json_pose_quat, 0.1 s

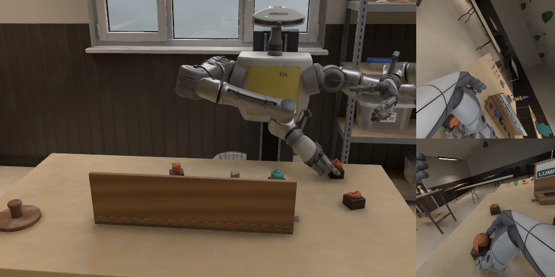R 564 217 29, -10 76 -64, 99 12 0, 27, tips 13 19 134, 17 77 135, 7 47 80, -11 43 71. L 536 289 258, 48 -88 -6, -79 -46 41, 104, tips 9 10 133, 25 -112 135, 6 -113 135, -11 -113 131. Base. Camera 1819 17 601, -92 -16 -36, -17 99 -1
{"right": {"position": [0.564, 0.217, 0.029], "rotation": [0.317, -0.600, -0.679, -0.279], "gripper": 0.027, "thumb": [0.013, 0.019, 0.134], "index": [0.017, 0.077, 0.135], "middle": [0.007, 0.047, 0.080], "ring": [-0.011, 0.043, 0.071]}, "left": {"position": [0.536, 0.289, 0.258], "rotation": [0.465, 0.691, -0.234, 0.502], "gripper": 0.104, "thumb": [0.009, 0.010, 0.133], "index": [0.025, -0.112, 0.135], "middle": [0.006, -0.113, 0.135], "ring": [-0.011, -0.113, 0.131]}, "base": [0.000, 0.000, 0.000]}

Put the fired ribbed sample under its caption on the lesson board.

{"right": {"position": [0.564, 0.216, 0.029], "gripper": 0.010, "thumb": [0.014, 0.032, 0.131], "index": [0.019, 0.062, 0.131], "middle": [0.007, 0.047, 0.076], "ring": [-0.011, 0.043, 0.068]}, "left": {"position": [0.536, 0.290, 0.258], "rotation": [0.464, 0.691, -0.234, 0.502]}}
